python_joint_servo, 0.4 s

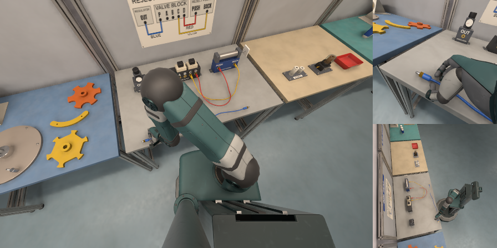R joints -58 46 137 -50 44, 270 395 861, -20 46 -87, 91 41 0, 12, tips 17 28 106, 17 66 108, 7 44 74. Torso joints 698. Base. Head 0 64. Camera 2 174 1628, 44 0 -90, 0 -100 0
arm.servo_j([-1.005, 0.805, 2.398, -0.871, 0.764])
arm.gripper.move(0.012)
arm.move_thumb(0.017, 0.028, 0.106)
arm.move_index(0.017, 0.066, 0.108)
arm.move_middle(0.007, 0.044, 0.074)
torso.move(0.698)
base.move(0.000, 0.000, 0.000)
head.move(0.003, 1.117)

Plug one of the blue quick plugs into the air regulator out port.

arm.servo_j([-1.005, 0.822, 2.391, -0.883, 0.764])
arm.gripper.move(0.005)
arm.move_thumb(0.017, 0.033, 0.106)
arm.move_index(0.018, 0.061, 0.108)
